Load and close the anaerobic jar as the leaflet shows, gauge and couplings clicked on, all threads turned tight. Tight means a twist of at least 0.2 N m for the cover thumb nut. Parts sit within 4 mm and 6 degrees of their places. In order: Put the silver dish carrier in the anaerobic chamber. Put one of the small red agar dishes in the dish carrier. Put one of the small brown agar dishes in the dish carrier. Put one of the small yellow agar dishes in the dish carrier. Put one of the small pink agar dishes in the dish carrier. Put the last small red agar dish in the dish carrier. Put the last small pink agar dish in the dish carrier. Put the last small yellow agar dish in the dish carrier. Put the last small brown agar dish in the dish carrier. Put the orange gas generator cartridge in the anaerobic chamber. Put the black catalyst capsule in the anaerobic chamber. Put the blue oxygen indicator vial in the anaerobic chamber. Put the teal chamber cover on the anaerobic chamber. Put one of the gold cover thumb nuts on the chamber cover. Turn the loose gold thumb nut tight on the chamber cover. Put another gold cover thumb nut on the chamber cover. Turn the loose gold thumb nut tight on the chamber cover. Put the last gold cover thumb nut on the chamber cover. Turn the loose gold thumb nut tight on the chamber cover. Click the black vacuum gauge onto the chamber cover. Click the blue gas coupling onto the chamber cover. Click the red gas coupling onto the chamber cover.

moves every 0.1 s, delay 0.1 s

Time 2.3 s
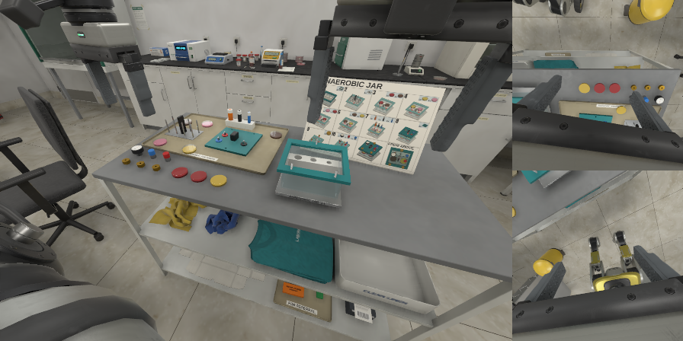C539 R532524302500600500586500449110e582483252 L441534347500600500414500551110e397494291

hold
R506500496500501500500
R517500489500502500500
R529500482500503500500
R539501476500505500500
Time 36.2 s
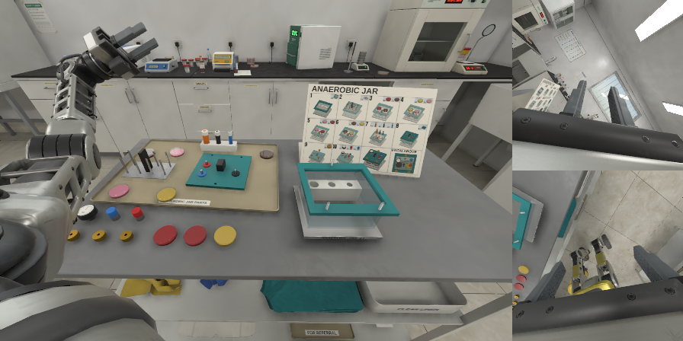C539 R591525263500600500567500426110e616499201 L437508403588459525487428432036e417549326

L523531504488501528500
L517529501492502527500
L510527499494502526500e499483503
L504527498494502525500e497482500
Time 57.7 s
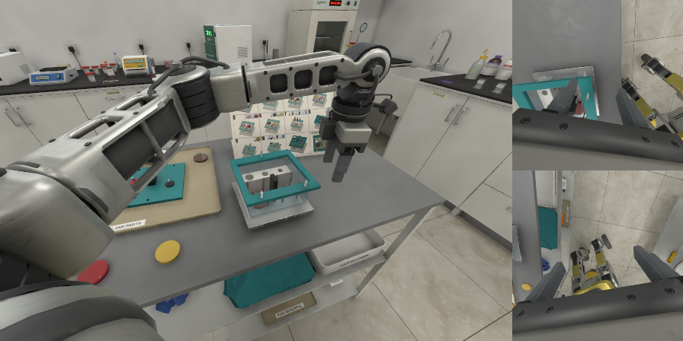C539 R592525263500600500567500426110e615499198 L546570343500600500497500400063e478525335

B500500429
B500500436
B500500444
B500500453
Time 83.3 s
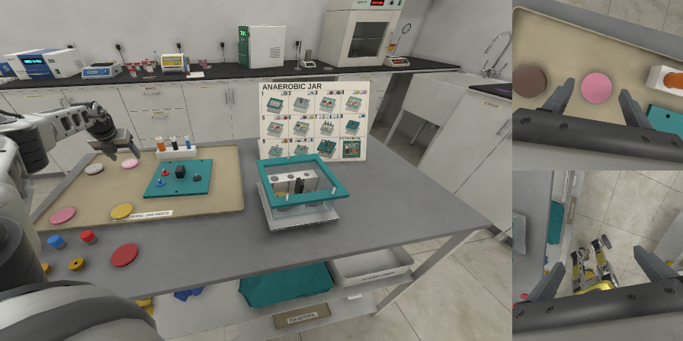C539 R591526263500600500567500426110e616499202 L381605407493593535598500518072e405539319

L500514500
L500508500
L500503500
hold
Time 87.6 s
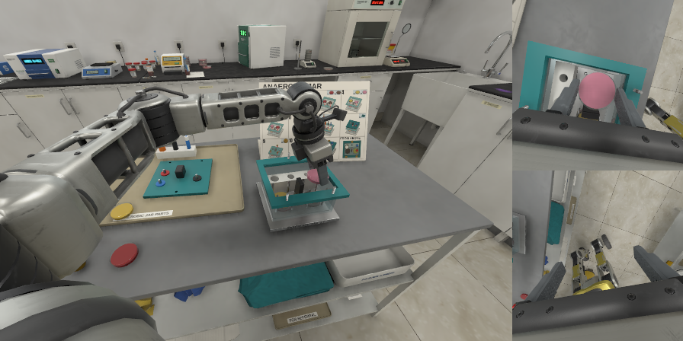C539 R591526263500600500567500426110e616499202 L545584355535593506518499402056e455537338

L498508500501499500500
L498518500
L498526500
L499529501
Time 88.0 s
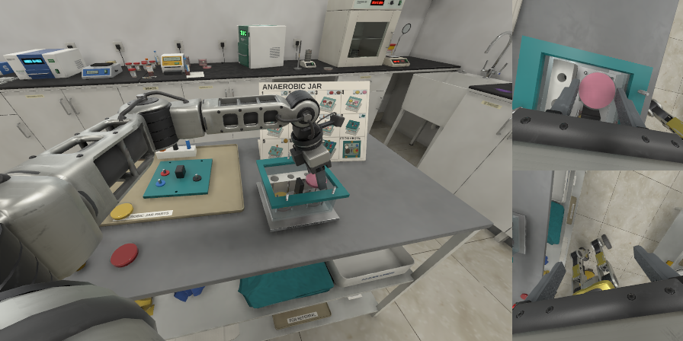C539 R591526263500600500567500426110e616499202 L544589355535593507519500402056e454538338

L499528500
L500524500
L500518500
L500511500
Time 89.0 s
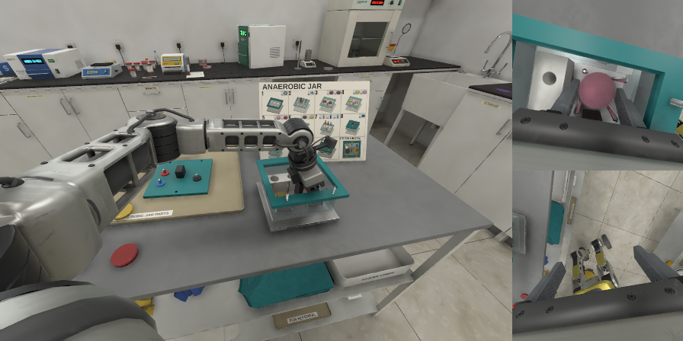C539 R591526263500600500567500426110e616499202 L544603355535593507519500402056e454545337

hold
hold
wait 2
L500488500
L500474500e498485502
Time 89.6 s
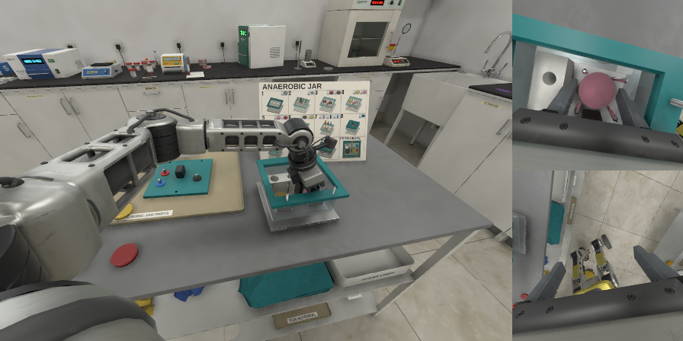C539 R591526263500600500567500426110e616499202 L544603355535593507519500402062e454545337

L500462500
L500458499
L498457499
L493462498500500501500
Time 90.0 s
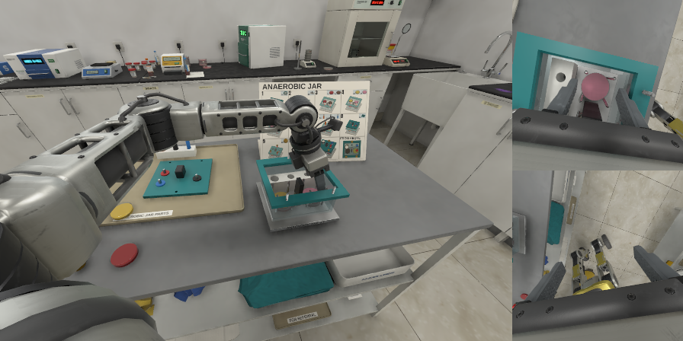C539 R591526263500600500567500426110e616499202 L544588355535593507519500402062e454538338

L476471492500500502500
L459482486499500503500
L446492482499500504500
L440500480499500505500
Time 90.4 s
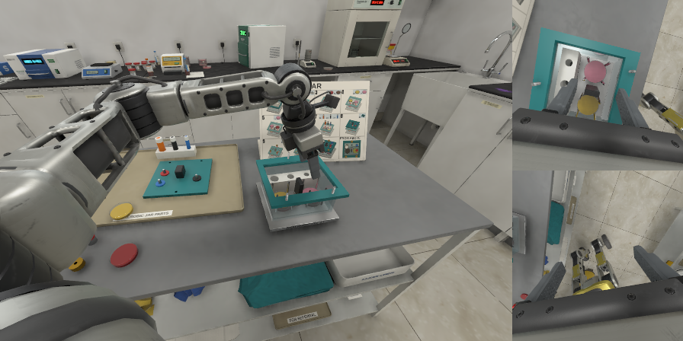C539 R591526263500600500567500426110e616499202 L534575352533594507519501402062e445532337

L437506479499500505500
L437509480498500506500
L436511481498500506500
L436513483498501506500
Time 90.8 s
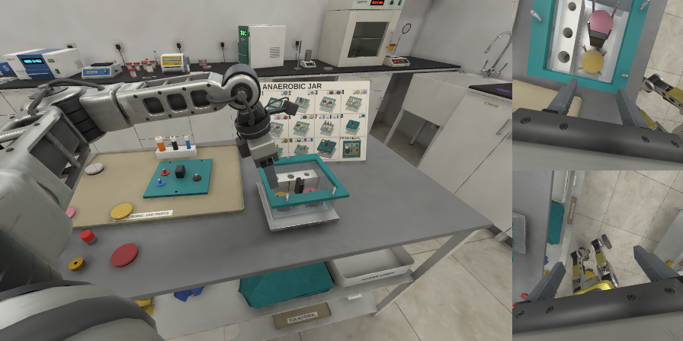C539 R591526263500600500567500426110e616499202 L511576344527596506519501402062e422532331

L436515485498501506500
L436517487498500507500
L437517488498500507500
L437517487499500506500
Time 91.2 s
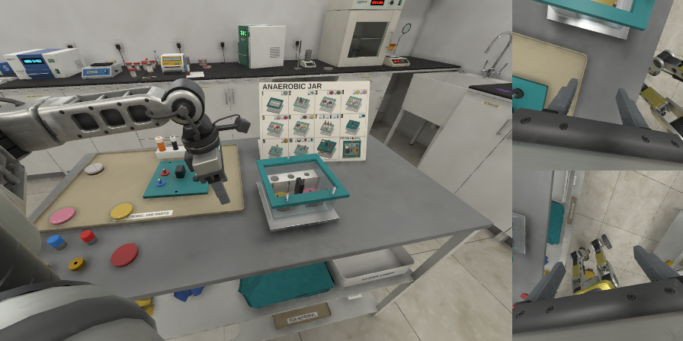C539 R592526263500600500567500426110e616499202 L483581338519598504518501402062e401533315

L438517485499500506500
Re500500500 L439517482498500506500e472497445
L441518477498500506500
L444518473499500505500
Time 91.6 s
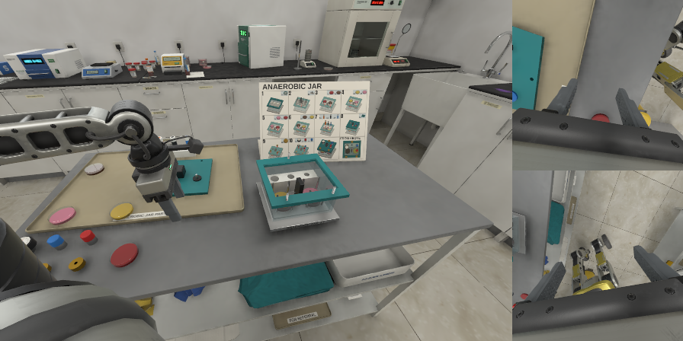C539 R592526263500600500567500426110e616499202 L452590331509600502518500402062e386532293

L446520470499500505500
L451522470499500505500e494489444
L464522477e499493461
L477519485500500502500e501496477
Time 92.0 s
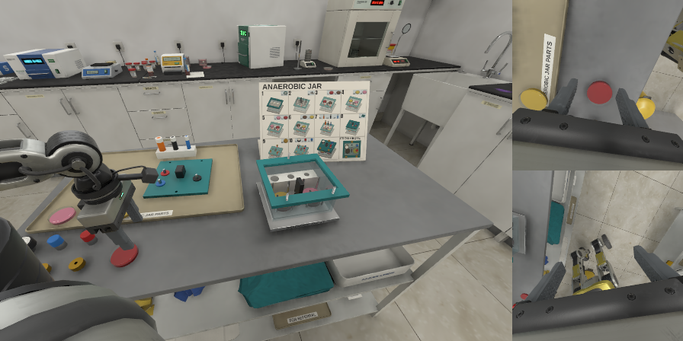C539 R592526263500600500567500426110e616499202 L429599319502600501518500402062e380527267

L488512493
hold
hold
hold
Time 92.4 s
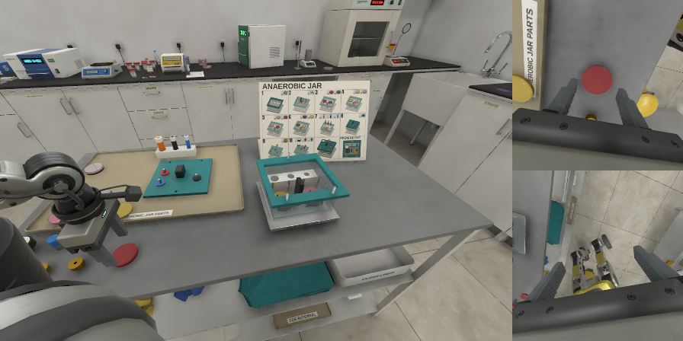C539 R591526263500600500567500426110e616499202 L423604315501600501518501402062e380526260

L500509501499499501509
L500519502
L500520501
L500514500
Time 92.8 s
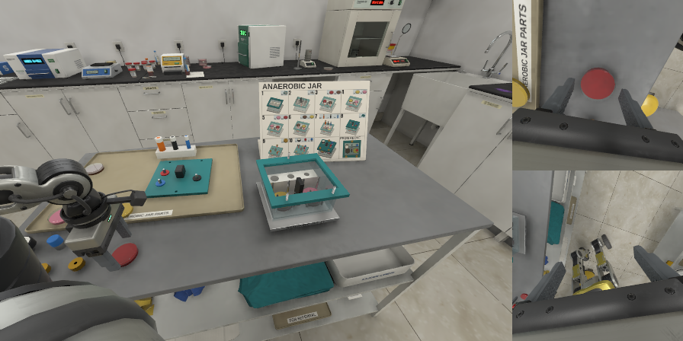C539 R591526263500600500567500426110e616499202 L423609315500600500519500402071e380526263

L500507500
hold
hold
hold
L500500500499500500485
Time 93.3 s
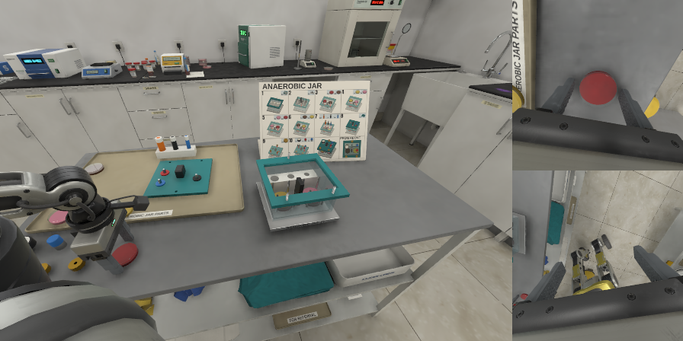C539 R591526263500600500567500426110e616499202 L423612315500600500519500402071e380526266

hold
L500500500500500500500
L500500500500500500497
hold
hold
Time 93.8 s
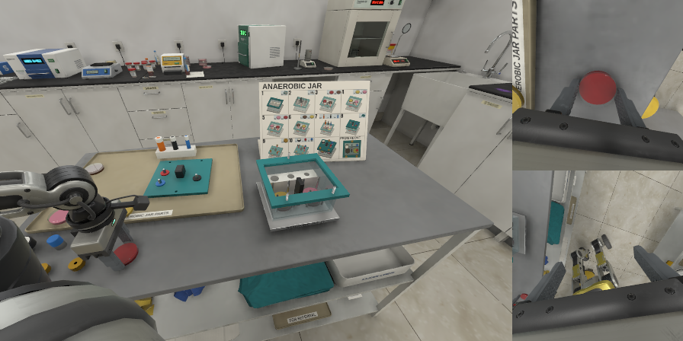C539 R591526263500600500567500426110e616499202 L423612315500600499519499402057e380526266

L500500500500500500496
L500500500500500500509
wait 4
L505488503500500500507
L512476507e500505503
L527471517
L540470526
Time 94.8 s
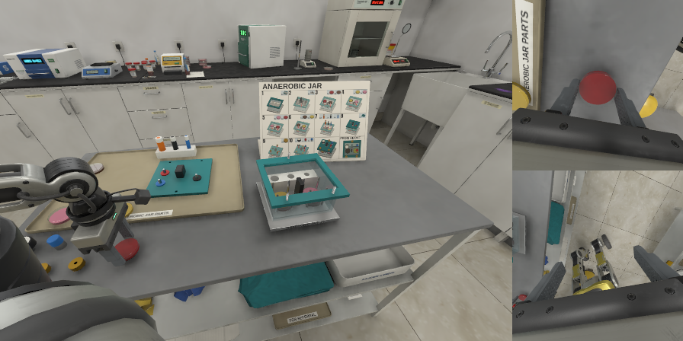C539 R591526263500600500567500426110e616499202 L425606317500600499519499402057e380527266

L549472530500500500500
L553476529
L556479525
L558480522
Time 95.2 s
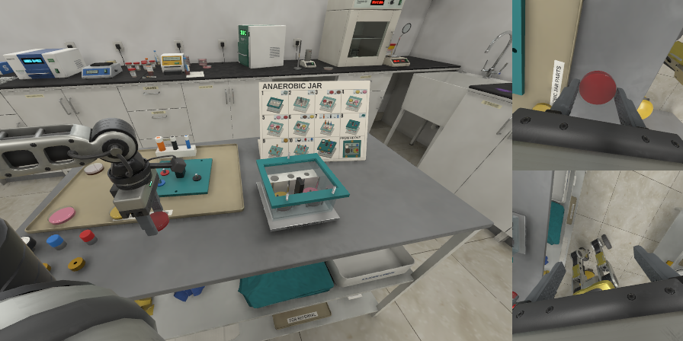C539 R591526263500600500567500426110e616499202 L445594328499600499519499402057e385531290

L560481518
L562482514e545500556
L562482511e550496550
Re500501500 L562483511e554494543
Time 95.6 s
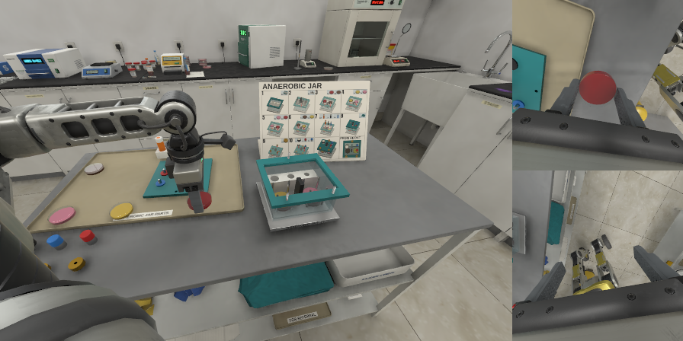C539 R591526263500600500567500426110e616499201 L471586336499600499519499402057e402534317

L562485512e558495537
L563486514e559495530
L563488516501500499500e560492523
L562490518e562493517
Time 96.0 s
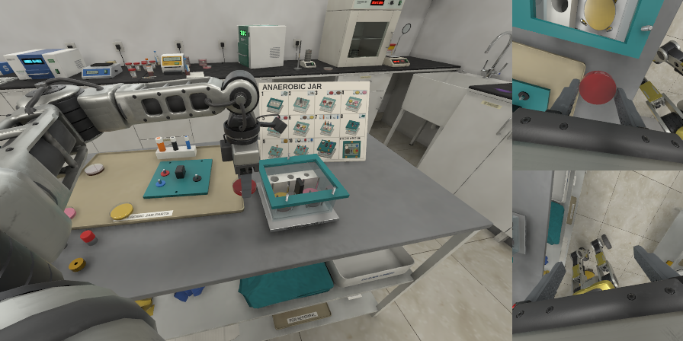C539 R591526263500600500567500426110e616499201 L495580340499600499519499402057e427531333

L562493520
L562498520501501499500
L560506520
L555513520
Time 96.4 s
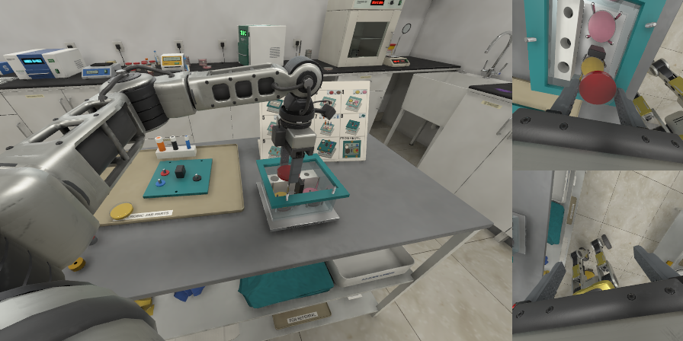C539 R591526263500600500567500426110e616499202 L525576349499600499519500402057e455529338

L539520515
L521522508
L508516504
hold
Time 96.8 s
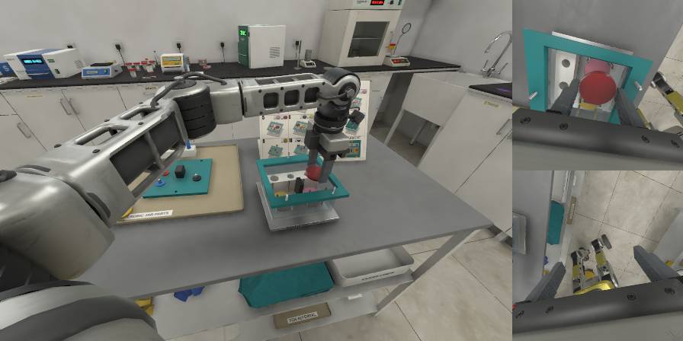C539 R591526263500600500567500426110e616499202 L543583354500600500519500402057e473531335

hold
hold
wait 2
L499501500
hold
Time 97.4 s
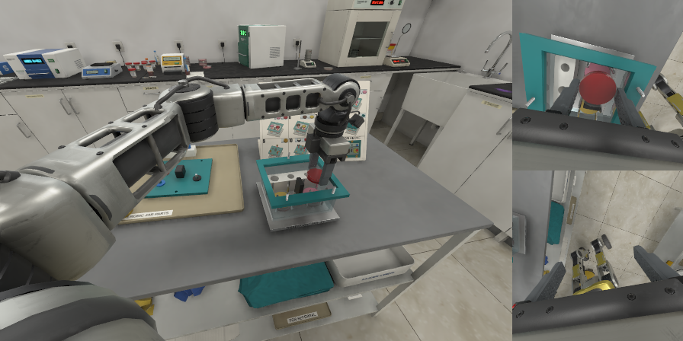C539 R591526263500600500567500426110e616499202 L544584355500600500519500402057e474532335

hold
hold
L500510500499500501500
L500522500
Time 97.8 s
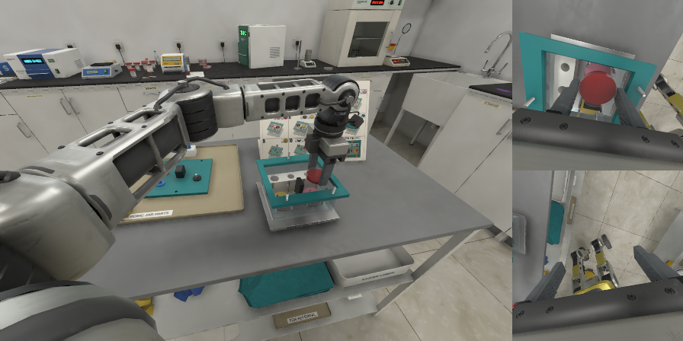C539 R591526263500600500567500426110e616499202 L543585355500600500519500402057e474532336

L500529500
L500528500
L500521500
L500514500
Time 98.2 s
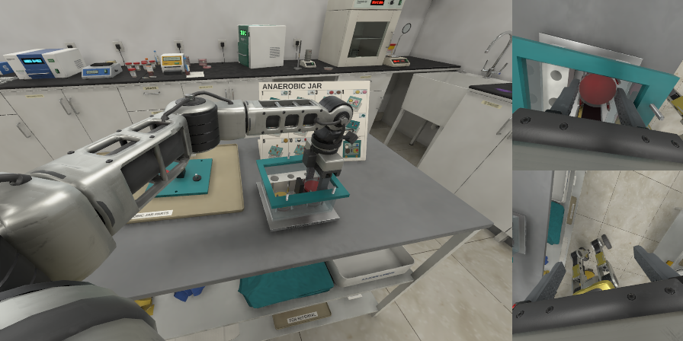C539 R591526263500600500567500426110e616499202 L543595355499600499519500402057e474537335

L500506500
L500502500
hold
hold
L500500500500500500510
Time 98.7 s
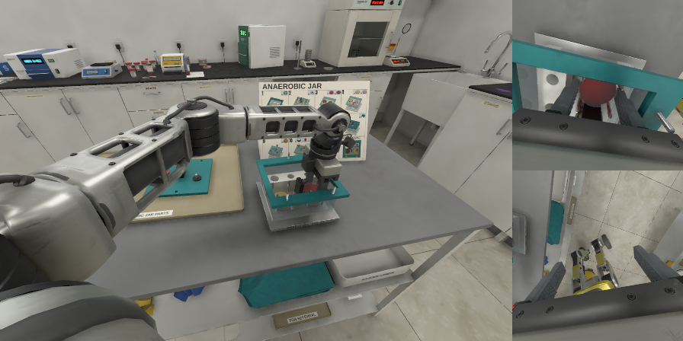C539 R591526263500600500567500426110e616499202 L543599355499600500519500402057e475539335

L500500500500500500506
hold
hold
hold
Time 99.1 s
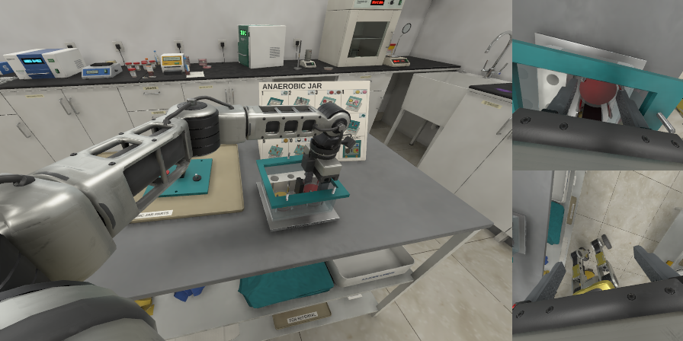C539 R591526263500600500567500426110e616499202 L543599355499600499519500402063e475539335

hold
L500488500
L500475500
L500466500
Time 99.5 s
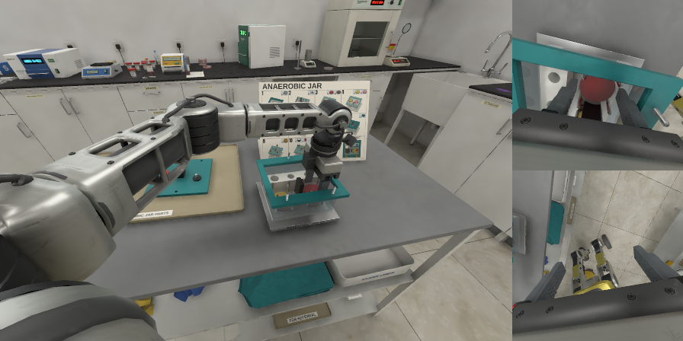C539 R591526263500600500567500426110e616499201 L543596355499600499518500402063e474538335

L496465500
L483472499499499500500
L467482498499497500500
L451490497500495500500
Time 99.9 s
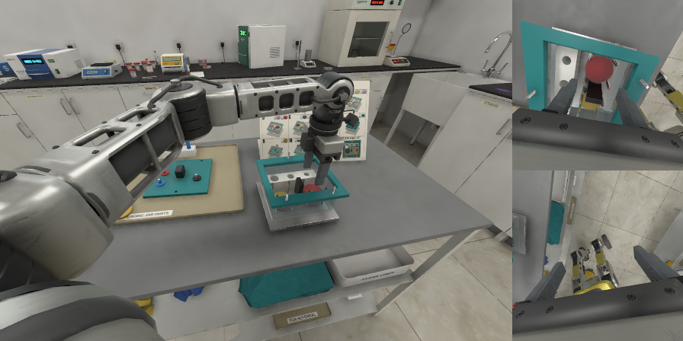C539 R591526263500600500567500426110e616499202 L538583355500600499520499402063e471532336

L441496496500494500500
L437499496500493500500
L436502496500492500500
L436504497499492501500
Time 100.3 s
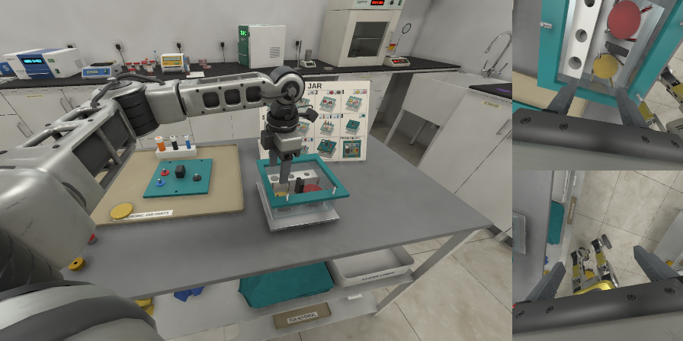C539 R592526263500600500567500426110e616499202 L513581353500600500529500404063e446532338

L436505497499492501500
L436505498500492500500
L436505499500491500500
L437506499499491501500
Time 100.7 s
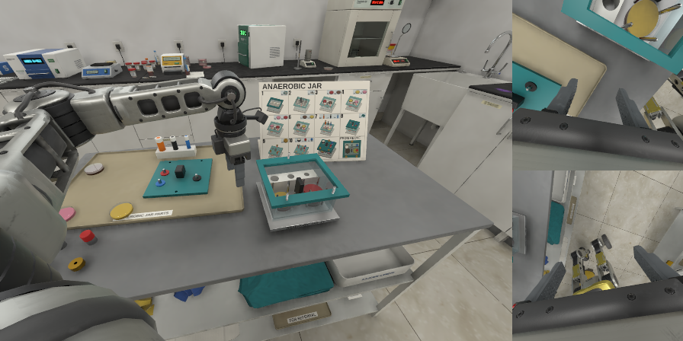C539 R591526263500600500567500426110e616499202 L489583352500600500539500408063e420533330

L437507499499491501500
L437507498500491500500
L437507497500491500500
L437508496500491501500
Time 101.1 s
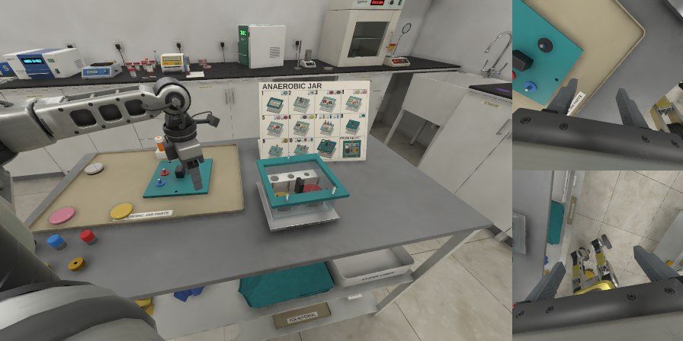C539 R592526263500600500567500426110e616499202 L457586352501600499553499415063e400533314

L437508495500491501500
L437508493500491500500e476498457
L437508492500491500500e480499458
L438509492500491500500e485500461
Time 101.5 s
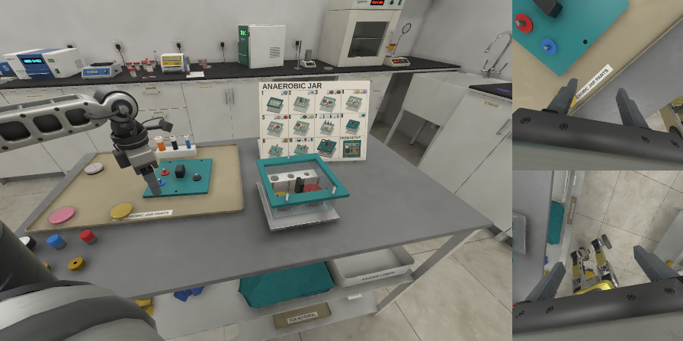C539 R592525263500600500567500426110e616499202 L430589350500600499564499423063e387532295

L438510492500491500500e489499465
L438510493500492501500e492499469
L438510493500492501500
L438511494500492500500
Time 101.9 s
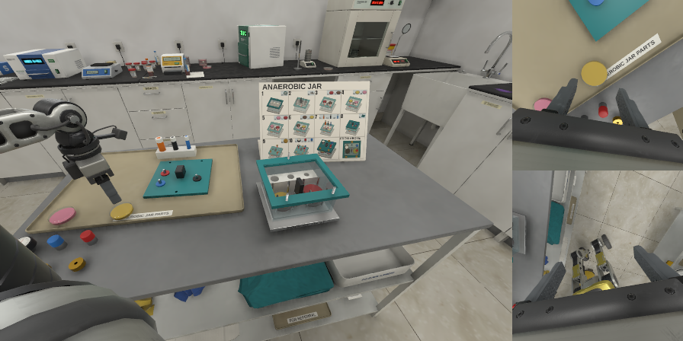C539 R592526263500600500567500426110e616499202 L403594347500600500573499432063e381532280

L438512494500493500500
L439513495500494501500e499502493
L443513496500494501500e499506499
L455513497500495501500
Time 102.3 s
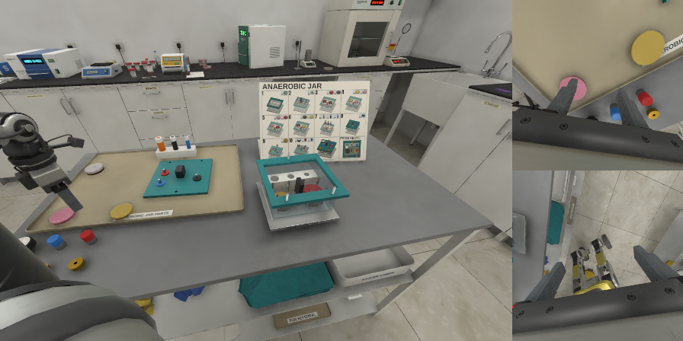C539 R592526263500600500567500426110e616499202 L379598345501600499579499439063e380531274

L470512498501497501500
L485507499
L496501500500500500500
hold
